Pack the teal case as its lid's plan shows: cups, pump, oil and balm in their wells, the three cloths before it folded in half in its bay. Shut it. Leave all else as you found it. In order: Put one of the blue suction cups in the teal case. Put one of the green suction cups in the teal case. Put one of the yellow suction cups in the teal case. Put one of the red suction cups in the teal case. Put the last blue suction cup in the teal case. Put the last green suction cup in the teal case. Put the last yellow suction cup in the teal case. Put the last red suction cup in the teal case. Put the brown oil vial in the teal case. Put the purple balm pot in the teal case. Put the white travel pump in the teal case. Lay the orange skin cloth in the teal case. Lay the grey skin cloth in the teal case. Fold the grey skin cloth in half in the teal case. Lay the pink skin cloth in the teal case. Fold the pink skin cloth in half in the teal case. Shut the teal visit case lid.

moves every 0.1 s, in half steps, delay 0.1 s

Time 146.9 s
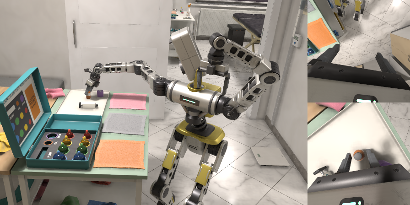C526 R393730750460591514534500594046e486671731 L569632558500600500582500443110e632612567

R500508500
hold
hold
R500500500500498500497
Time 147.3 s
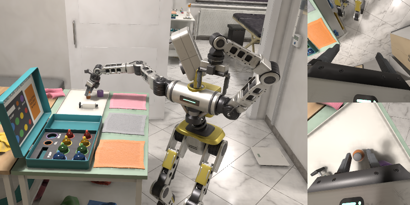C526 R393731750460590514534500594046e486671731 L569632558500600500582500443110e632612567

hold
R500500500500500500497
hold
R500500500500500500497
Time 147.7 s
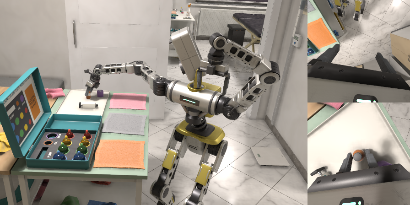C526 R393731750460590514533500594040e486671731 L569632558500600500582500443110e632612567

hold
R500500500500500500497
hold
R500500500500500500497
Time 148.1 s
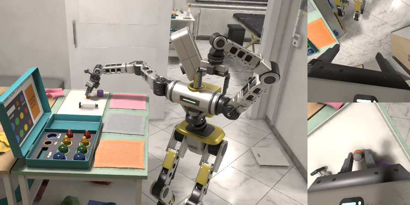C526 R393731750460590514533500594034e486671731 L569632558500600500582500443110e632612567

hold
R500500500500500500497
hold
R500500500500500500497
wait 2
R502486502
R502472502500502500500
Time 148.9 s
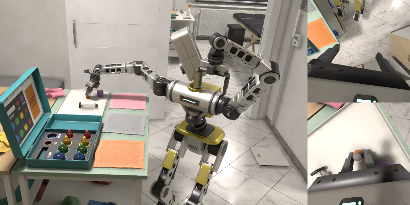C526 R393731750460591514533500594031e486671731 L569632558500600500582500443110e632612567

R502454502e502490502
R500438500e500484500
R500432500e500482500
R500434496
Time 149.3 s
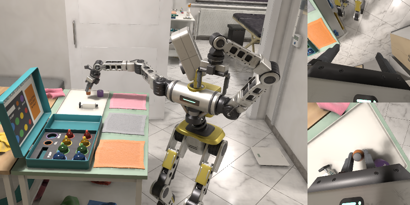C526 R393720750460591514534500594031e487668731 L569633558500600500582500443110e632612567

R502446480500496500500
R504462459500492500500
R497478434500490500500
R488494415500490500500
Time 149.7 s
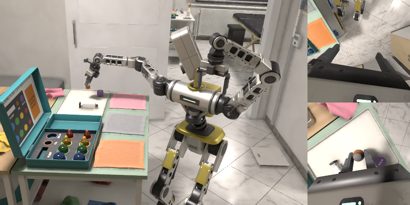C526 R394710745460591513531500595031e488664731 L569633558500600500582500443110e632612567

R483502403500490500500
R483502403500490500500e477500489
R485500405500490500500e474502487
R485500405500490500500e472504485
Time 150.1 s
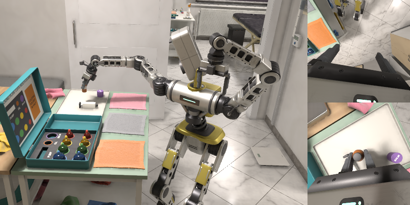C526 R391709726459590510524500597031e485663730 L569633558500600500582500443110e632612567

R485500403500490500500
R483500403500488500500
R485502405498488500500
R485502405498490500500
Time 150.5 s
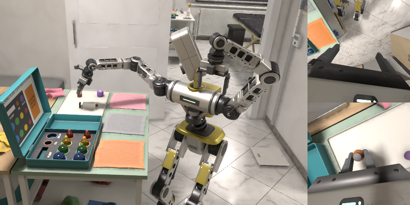C526 R387709702458590507515500599031e476663725 L569632558500600500582500443110e632612567

R485500405500490500500
R485500405500490500500
R485500405500490500500
R485500405500488500500
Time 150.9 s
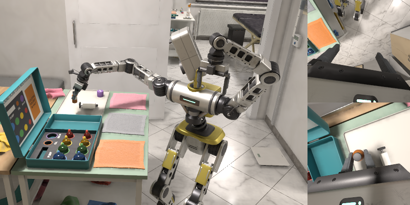C526 R384709684458591504508500600031e469665719 L569632558500600500582500443110e632612567

R485502405500490500500
R483500405500490500500
R483500405500490500500
R485500405500490500500
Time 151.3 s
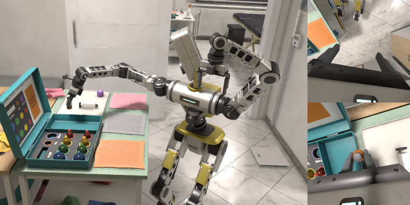C526 R380709660458591500499500600031e456672705 L569632558500600500582500443110e632612567

R485500403500490500500
R485500403498488500500e464522428
R485500405498488502500e470514429
R485500405500490502500e473512420
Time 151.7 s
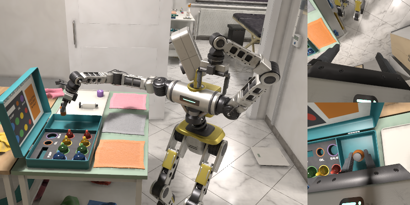C526 R377710639458591496491500600031e448678689 L569632558500600500582500443110e632612567

R485500405500490500500
R485500405500490500500
R485500405500490502500
R485500403500490502500
